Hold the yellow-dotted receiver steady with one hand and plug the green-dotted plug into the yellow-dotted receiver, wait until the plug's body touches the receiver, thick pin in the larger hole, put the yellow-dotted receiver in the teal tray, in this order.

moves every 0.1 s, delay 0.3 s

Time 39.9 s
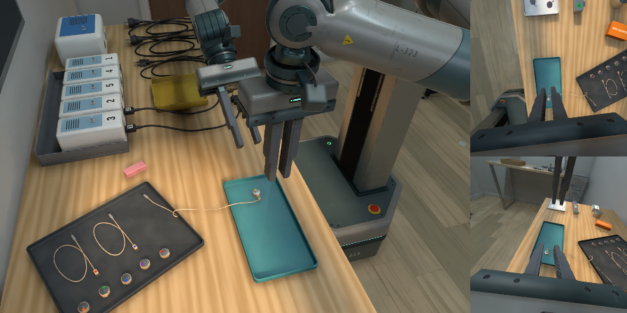C544 R510627392529555422406501465027e483597529 L520612357498600500406498467014e604566355

hold
hold
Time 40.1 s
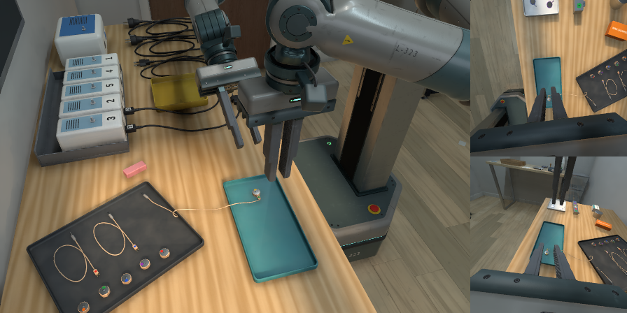C544 R510627392529555422406501465027e483597529 L520612357498600500406498467014e604566355

hold
hold
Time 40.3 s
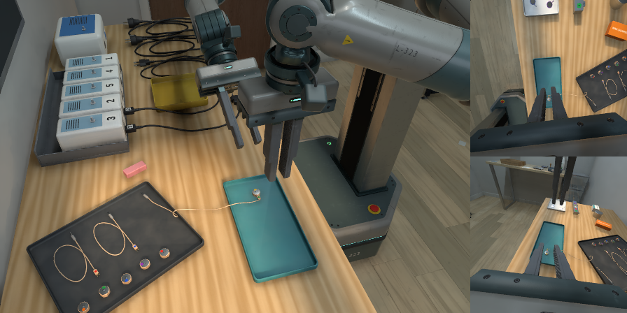C544 R510627392529555422406501465027e483597529 L520612357498600500406498467014e604566355

hold
hold
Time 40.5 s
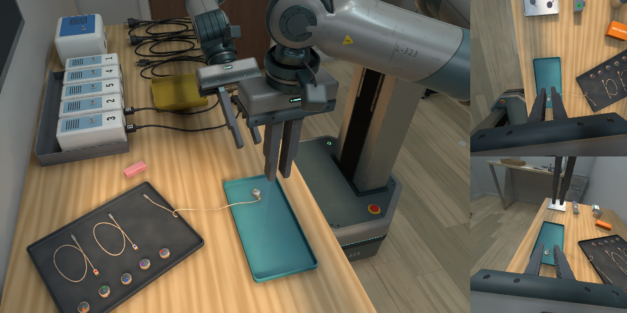C544 R510627392529555422406501465027e483597529 L520612357498600500406498467014e604566355

hold
hold
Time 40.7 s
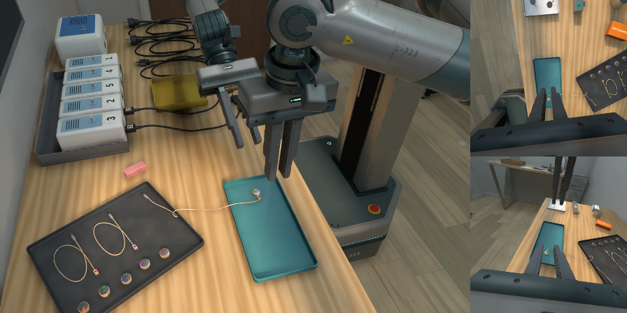C544 R510627392529555422406501465027e483597529 L520612357498600500406498467014e604566355

hold
hold
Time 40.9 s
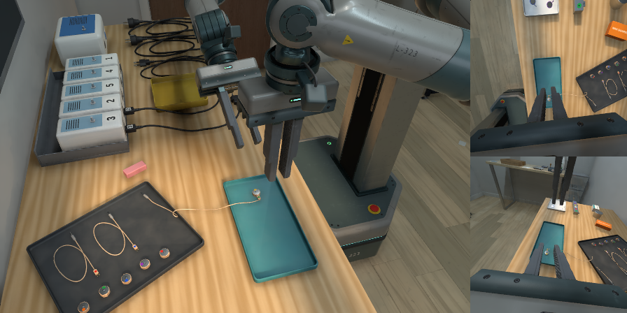C544 R510627392529555422406501465027e483597529 L520612357498600500406498467014e604566355

hold
hold
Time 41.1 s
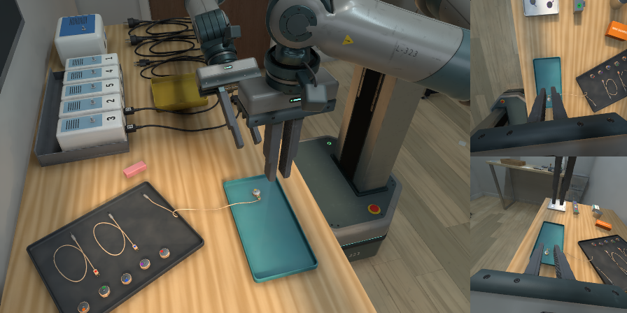C544 R510627392529555422406501465027e483597529 L520612357498600500406498467014e604566355

hold
hold
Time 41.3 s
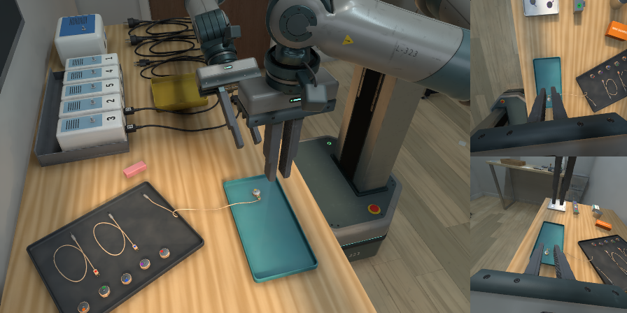C544 R510627392529555422406501465027e483597529 L520612357498600500406498467014e604566355

hold
hold
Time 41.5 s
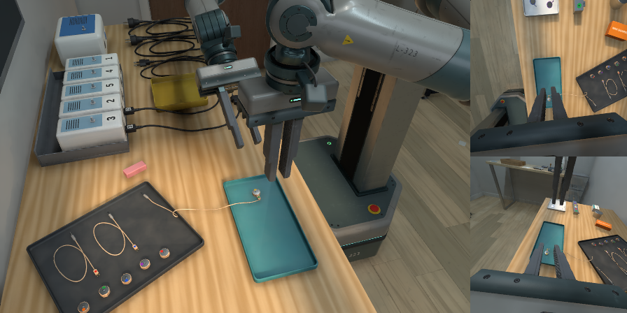C544 R510627392529555422406501465027e483597529 L520612357498600500406498467014e604566355

done
